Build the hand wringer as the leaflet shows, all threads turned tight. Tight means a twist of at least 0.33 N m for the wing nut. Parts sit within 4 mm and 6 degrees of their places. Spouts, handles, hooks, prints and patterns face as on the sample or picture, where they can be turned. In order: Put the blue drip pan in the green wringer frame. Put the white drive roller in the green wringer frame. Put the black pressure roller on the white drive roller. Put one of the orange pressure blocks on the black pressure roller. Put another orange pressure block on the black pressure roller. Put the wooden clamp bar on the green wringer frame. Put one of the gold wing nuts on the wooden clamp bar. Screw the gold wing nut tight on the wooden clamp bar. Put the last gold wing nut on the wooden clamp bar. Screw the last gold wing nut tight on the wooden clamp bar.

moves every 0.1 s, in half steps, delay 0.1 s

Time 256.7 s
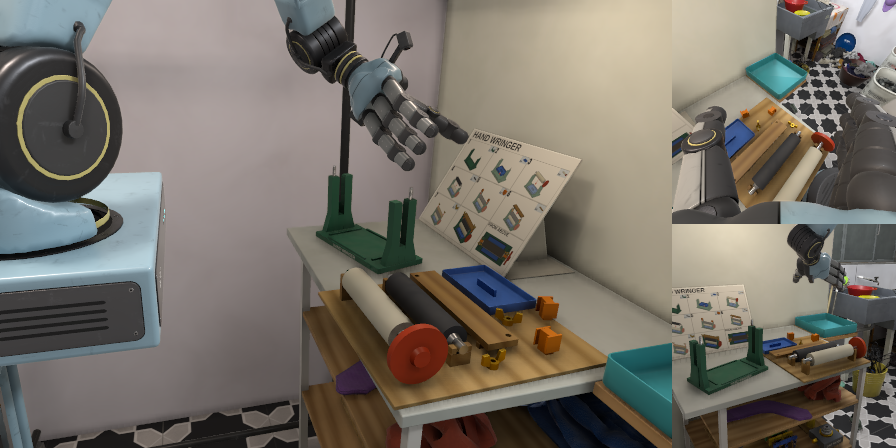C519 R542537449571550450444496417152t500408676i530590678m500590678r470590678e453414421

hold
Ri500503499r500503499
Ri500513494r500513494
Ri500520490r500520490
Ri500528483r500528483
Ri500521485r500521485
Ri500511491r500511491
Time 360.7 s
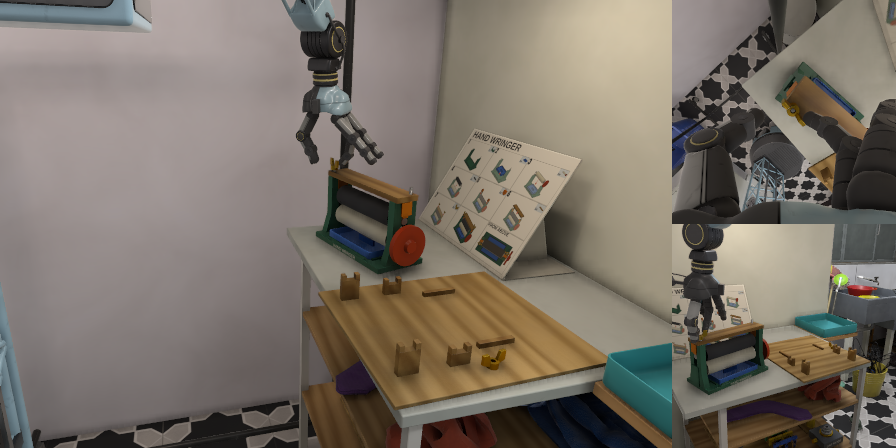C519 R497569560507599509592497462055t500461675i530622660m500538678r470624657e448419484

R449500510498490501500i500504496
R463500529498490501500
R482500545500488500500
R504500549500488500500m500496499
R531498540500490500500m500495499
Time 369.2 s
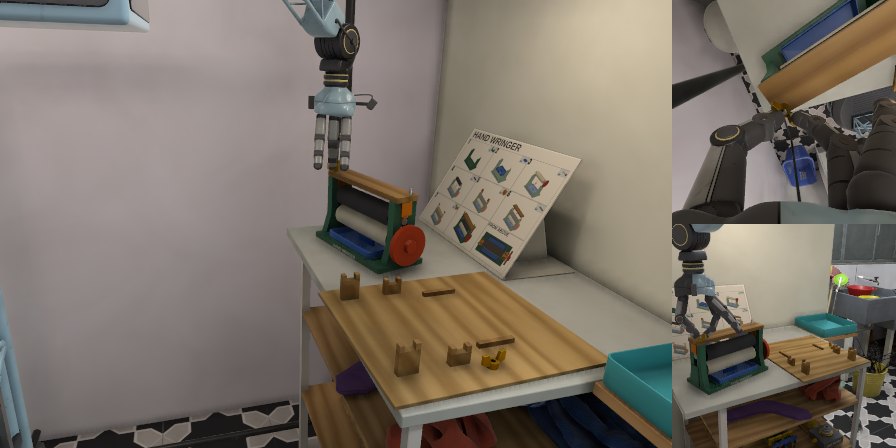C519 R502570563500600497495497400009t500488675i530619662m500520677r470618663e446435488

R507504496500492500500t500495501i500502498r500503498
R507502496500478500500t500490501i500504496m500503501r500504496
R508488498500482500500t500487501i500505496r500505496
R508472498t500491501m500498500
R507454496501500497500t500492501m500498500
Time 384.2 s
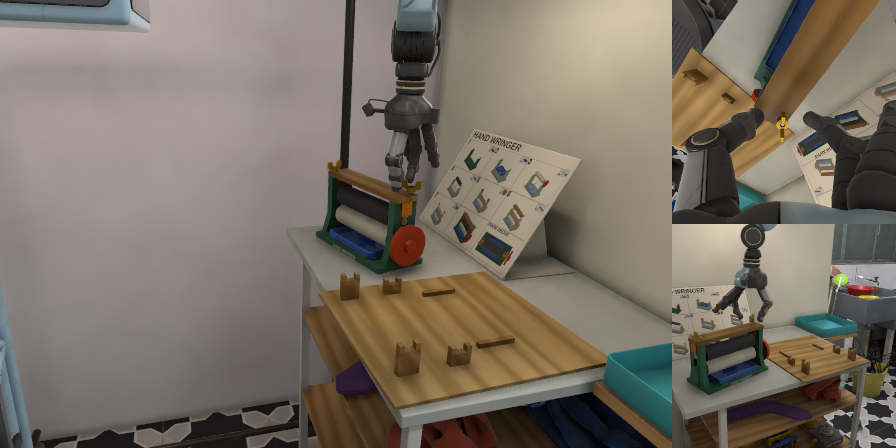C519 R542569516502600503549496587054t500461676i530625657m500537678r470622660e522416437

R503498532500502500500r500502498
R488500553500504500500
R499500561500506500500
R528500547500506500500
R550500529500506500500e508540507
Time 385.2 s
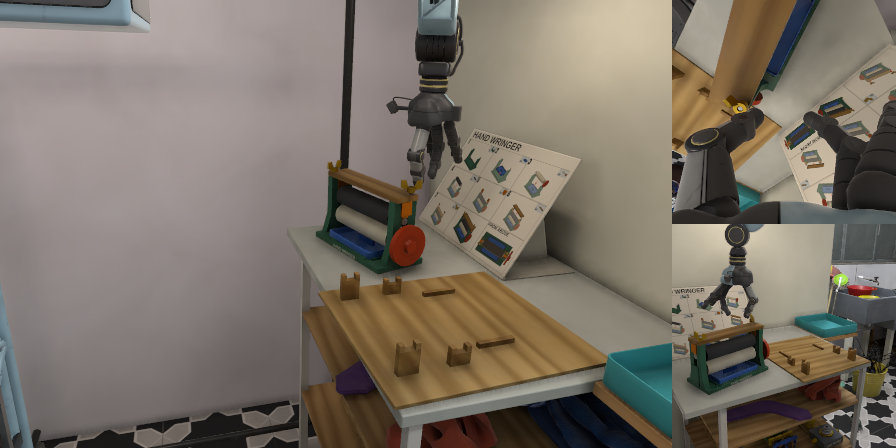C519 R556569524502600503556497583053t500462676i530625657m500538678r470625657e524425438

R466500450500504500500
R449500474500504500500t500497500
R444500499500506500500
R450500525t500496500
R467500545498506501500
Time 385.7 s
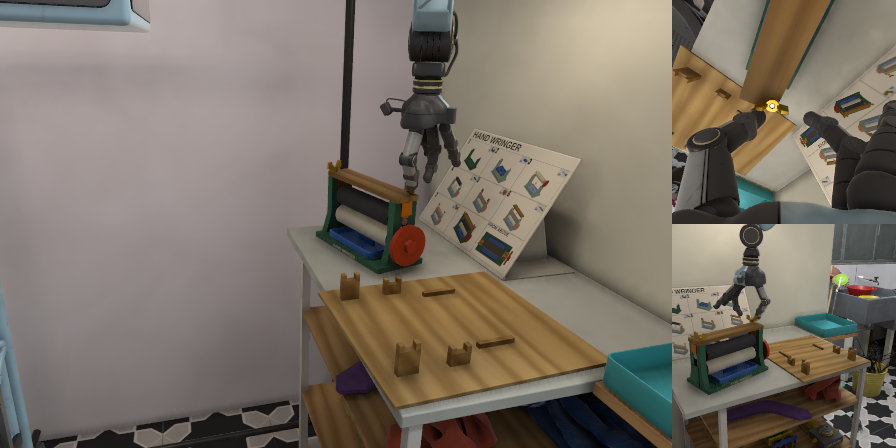C519 R547569517502600503559496580053t500462676i530625657m500538678r470625657e521417438

R493502555t500497500
R519502553500506500500t500499500
R541500538502506499500
R554500515502506499500t500502500
R555498490500506500500t500503500
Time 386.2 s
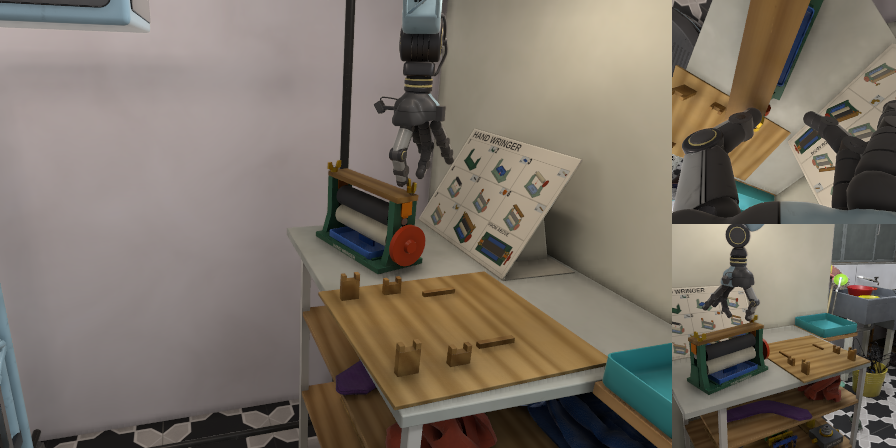C519 R550569528502600502563497578058t500457676i530625657m500538678r470625657e520425443

R548500465t500504500
R530500447502504499500t500504500e523482464
R502500437502504499500e517466463
R475500445500504500500e504460476
R453500463500504500500t500499500e492462493
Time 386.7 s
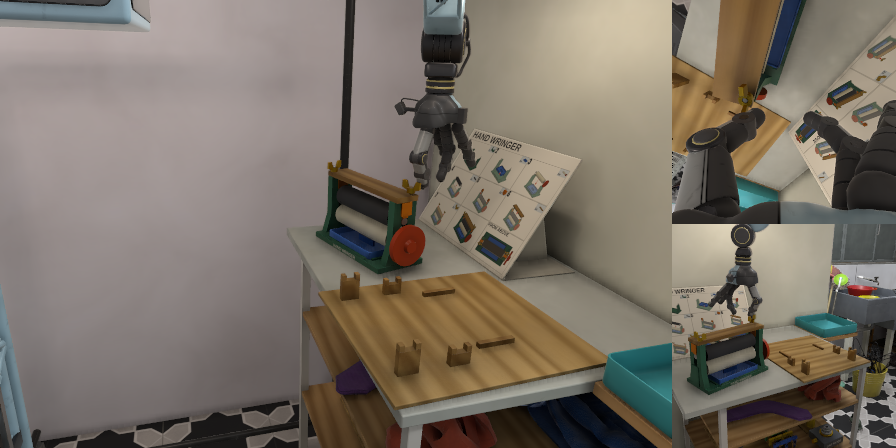C519 R556569518502600503567496575052t500463676i530625657m500538678r470625657e524421436

R445500492500506500500t500498500
R445500516498506501500t500497500
R461500539498506501500
R484500553t500497500
R511500555500504500500
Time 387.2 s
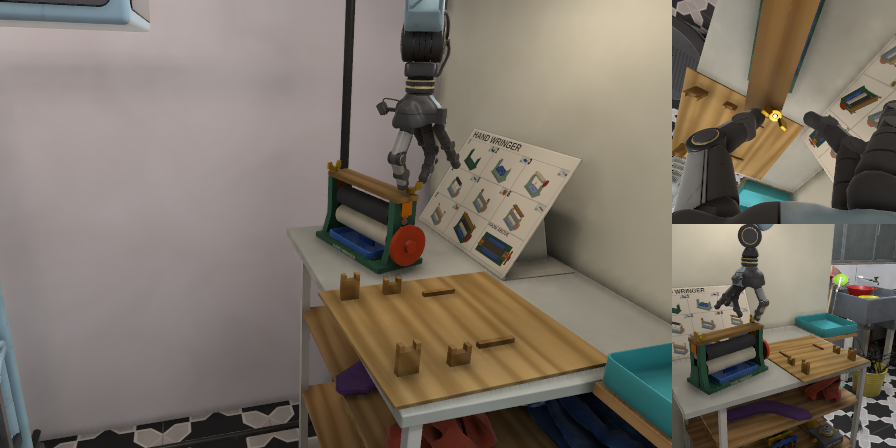C519 R545569520502600502570497571054t500460676i530625657m500538678r470625657e519419442

R536500545500506500500
R552500523502506499500
R557500498502506499500t500502500
R550500471502506499500t500503500
R535500449
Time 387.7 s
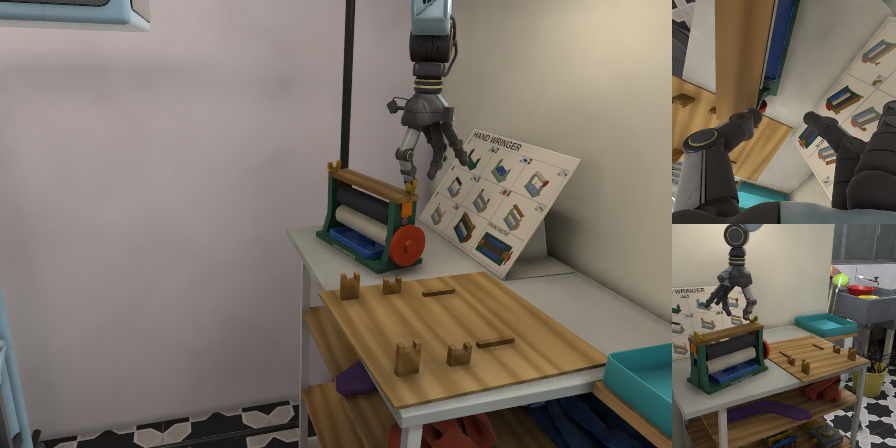C519 R555569526502600502573497568057t500458676i530625657m500538678r470625657e521425442

R511500441500504500500t500503500e518474464
R482500442500504500500e508464471
R459500458500506500500e495462489
R446500480t500498500e483466506
R446500509500504500500t500497500e478482522
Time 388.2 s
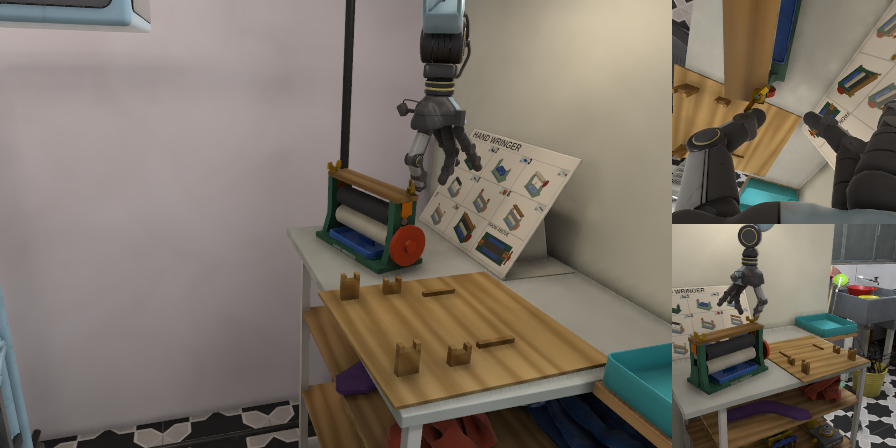C519 R553569514502600503577496564051t500463676i530625657m500538678r470625657e522417437

R456502533498506501500e476500532
R477500549498506501500t500497500e480516532
R502500557500506500500t500497500e491532527
R527500549500506500500
R548500530500506500500
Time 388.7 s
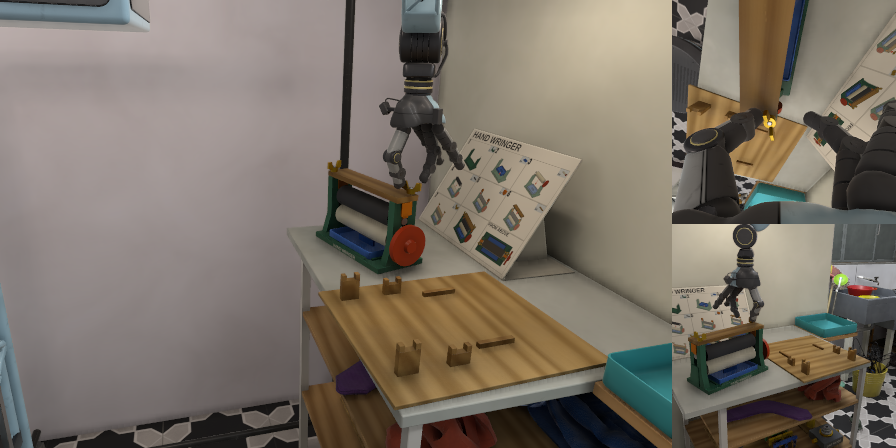C519 R547570524502600502579497561056t500458676i530625657m500538678r470625657e518422444

R557500503t500502500
R556500479502504499500
R540500458502506499500t500504500
R518500442502506499500
R490500440500504500500t500502500
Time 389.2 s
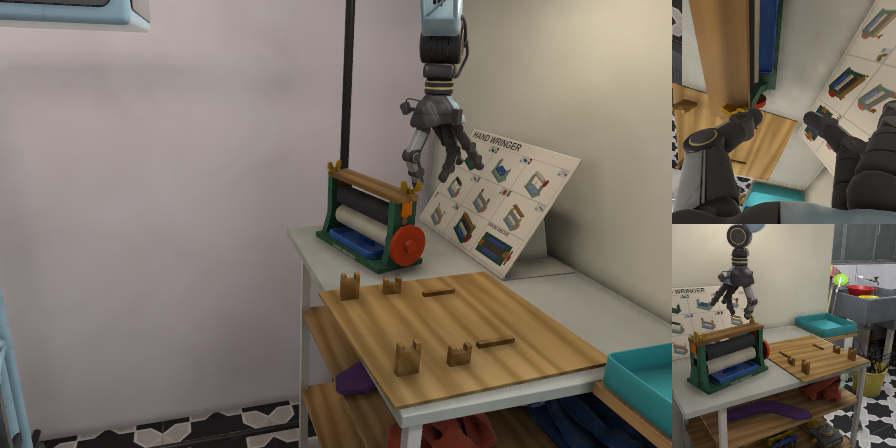C519 R559570521502600502582497557054t500460676i530625657m500538678r470625657e522423440

R466500450500504500500
R449500474500504500500t500499501
R442500500500504500500
R452500519498504501500t500497501
R473500531498504501500e485508523
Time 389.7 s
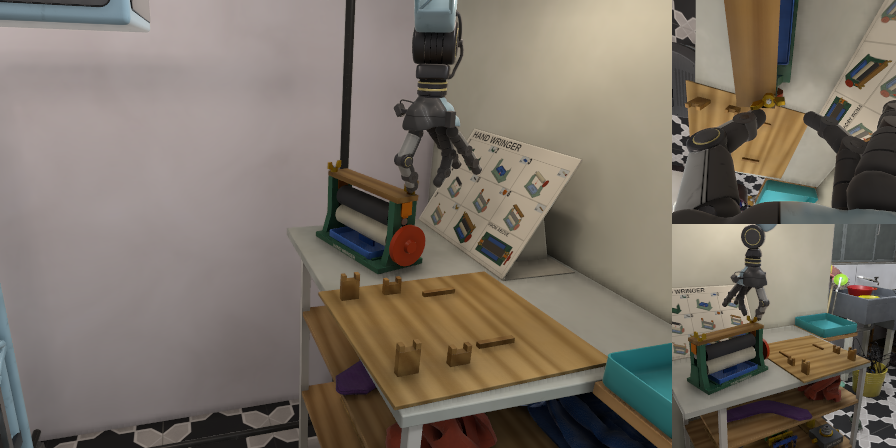C519 R549570514503600503584496554052t500463676i530625657m500538678r470625657e518415440

R491500527t500497500e494512514
R499500516500502500500e499510507
hold
hold
hold
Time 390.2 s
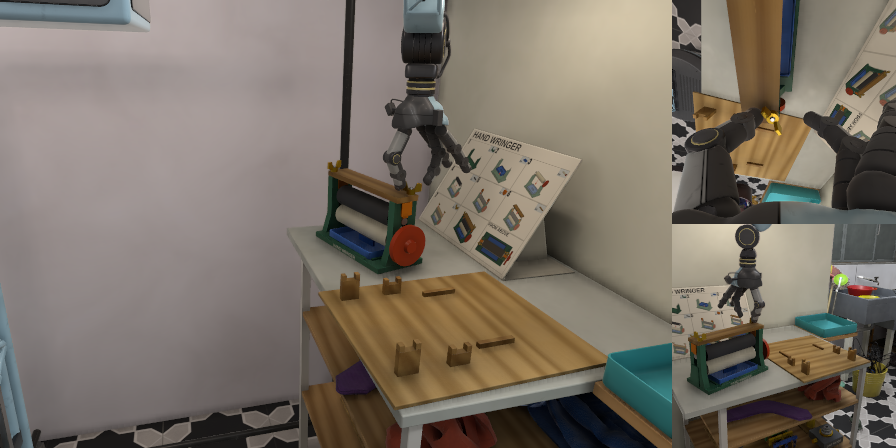C519 R547570518503600502585497552055t500459676i530625657m500538678r470625657e518417442

hold
R496500493m500498500
R491502487m500495500
R489504483m500492500
R491504482t500501500m500490500
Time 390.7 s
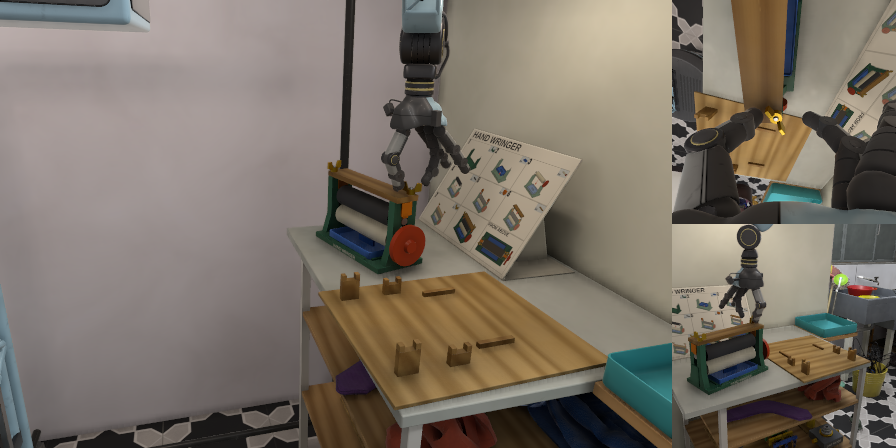C519 R546571516503600502585497552051t500459676i530625657m500533678r470625657e517416442

R494502487m500489500
R496500491m500488500
R497500495t500505499m500496499r500499501
Rt500517496i500496504m500483493r500495504
Rt500503500i500500499m500498500r500500499
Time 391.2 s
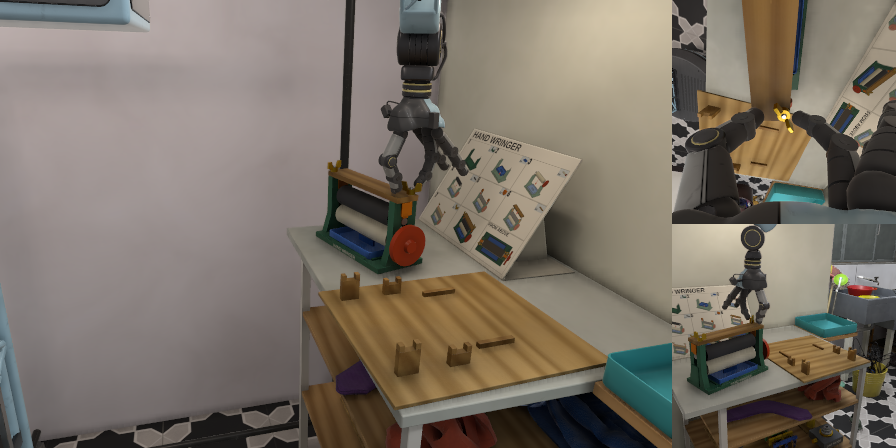C519 R545571514503600502585497552031t500464675i530624658m500519676r470623658e517415441

R499500498t500502501i500501499m500499502r500501499
Rt500502501m500507503
R500500500500504500500t500507500
R500500500500526500500t500510500
R500500500500550500500t500509500m500499500
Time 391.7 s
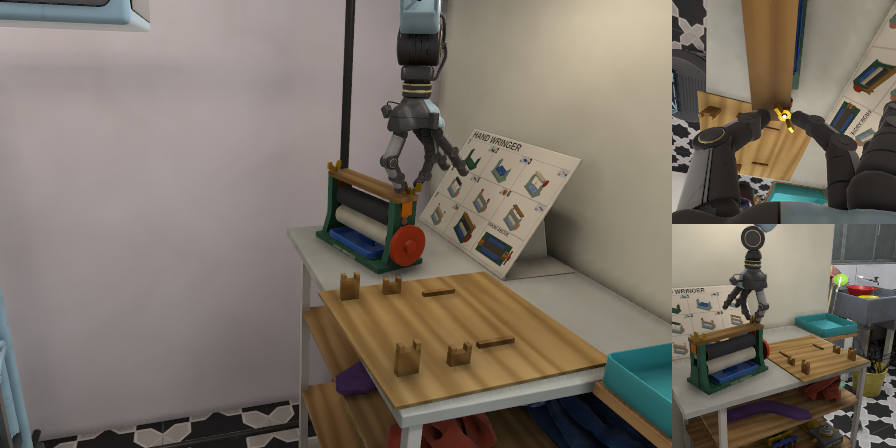C519 R545571514502600502589497546025t500472676i530625657m500520678r470625657e517414442

R500498500500568500500t500511496i500496504m500479492r500496503
R500498500499578498500t500500501i500499500m500499500r500501500
R500500500499582498500t500502499m500497499r500501500e469492528
R497498499500582500500t500512496i500497502m500483493r500497503
R499500498500582500500t500524490i500494505m500466482r500493506
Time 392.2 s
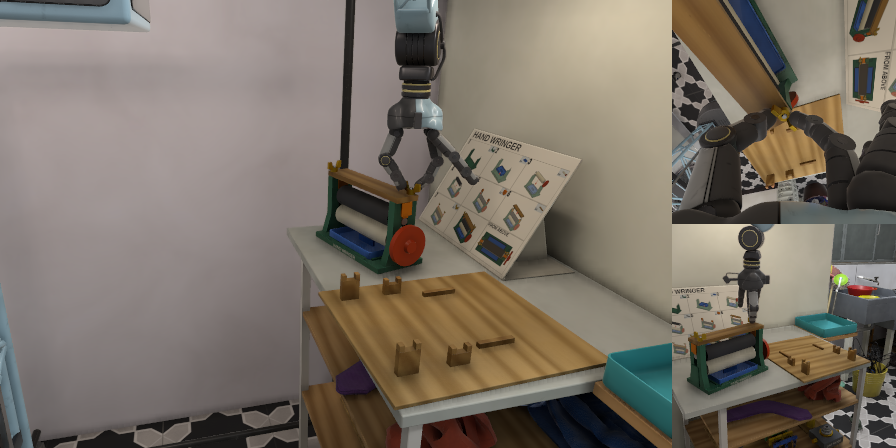C519 R545571515503600500598497480014t500479674i530623658m500516677r470624658e509412449

R499500498500582500500t500525488i500493506m500462478r500490508
R497498499500582500500t500520492i500492506m500469483r500492506
R497498499500582500500t500515494i500492506m500475487r500495504
R497498499500582500500t500512496i500492505m500479491r500498501
R497498499498582501500t500509497i500492505m500483493r500499500
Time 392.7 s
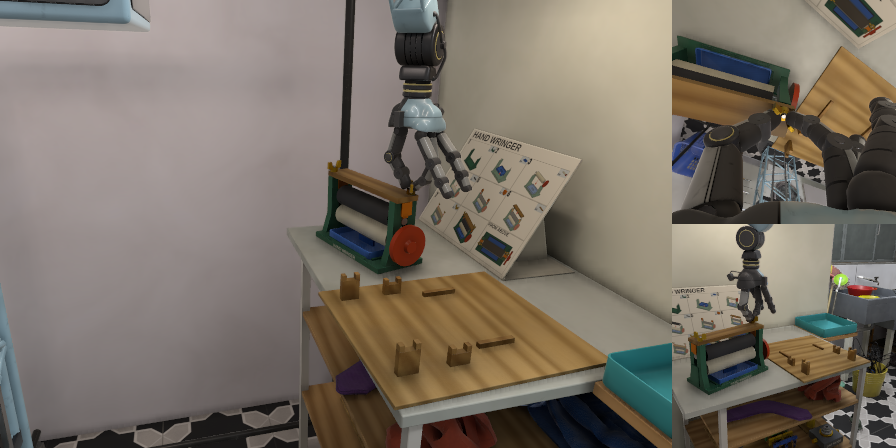C519 R545571514502600499559498420006t500483674i530611667m500513676r470609670e501412456

R497500499498582501500t500506498i500492505m500487495e475504521
R497500499500580500500t500504498i500492505m500491496r500495503
R497500499500576500500t500502499i500492505m500493497r500493504
R497500499500566500500t500501500i500492504m500495498
R498500501500542500500i500497502m500496499r500498501
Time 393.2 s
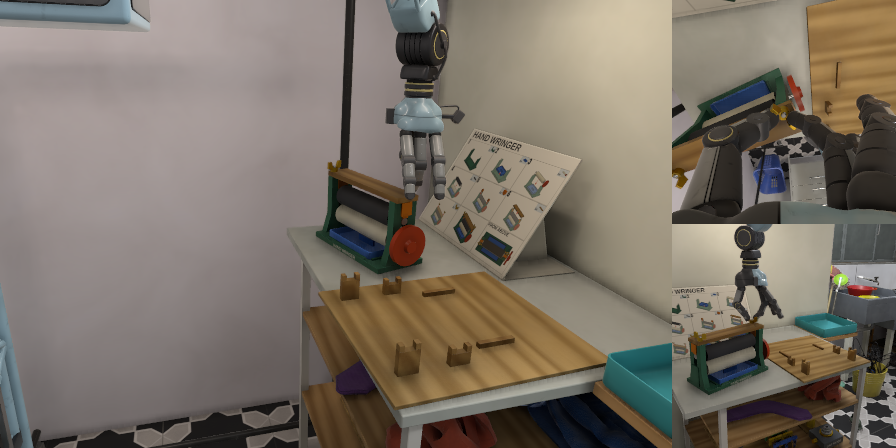C519 R545571514500600498499498400011t500481675i530599674m500515677r470602673e495412461

R497500499500520500500m500494498r500499500
Rr500499500
Rm500495498r500498500
R498502501498504501500t500501500i500501499m500497499
R498502501498490501500i500500499m500499500r500501500
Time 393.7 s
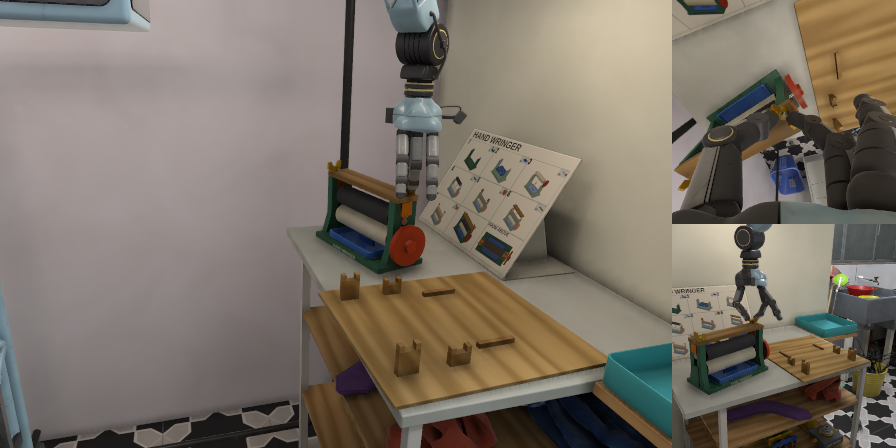C519 R545571514501600497493498400011t500481675i530599675m500515677r470599674e494412462

R497498499501478502500t500499500i500500501m500501500
R497488499501482502500i500500501
R496472497t500499500m500499500
R487452491i500499500m500499500
R471442478t500498500m500501499
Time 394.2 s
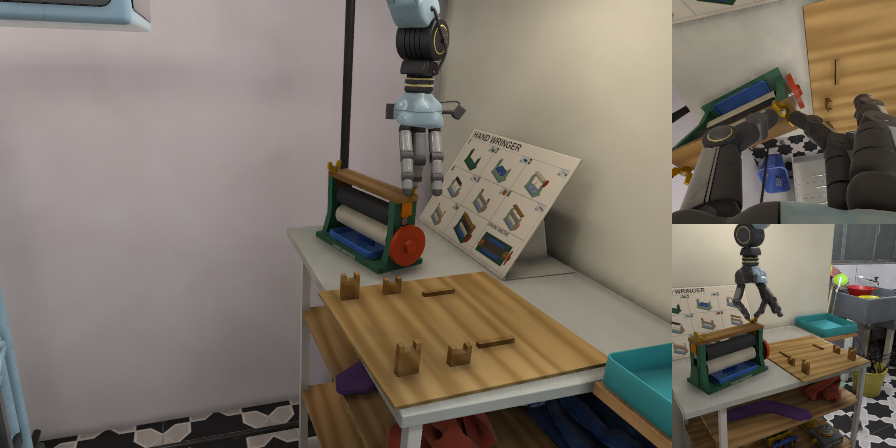C519 R544566514500600498505498400013t500480675i530599675m500516678r470601674e494408460

R450440462t500494500i500511493m500507500r500510494e472424476
R432442449t500490500i500515491m500511500r500515490e465416470
R423448444t500488501i500516490m500513501r500515490e459418471
R424456446t500487501i500515489m500513501r500514490e459428476
R442470459t500487500i500512491m500512500r500510492e469450482
